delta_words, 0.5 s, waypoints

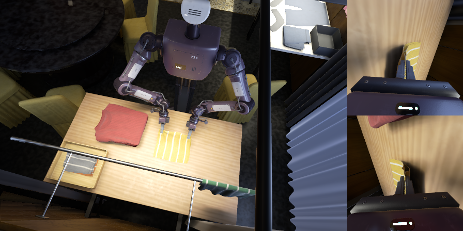R -27 1391 571, -8 71 -70, 15 70 70, 3. L 169 1392 530, -23 71 -67, -14 -70 -69, 3. Base. Camera 2265, 4 89 45, 100 -4 0

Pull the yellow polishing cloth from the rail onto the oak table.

R right 11 down 45 away 51 tipaway 2 open 3 L right 11 down 45 away 51 tipaway 2 open 2 B500500500
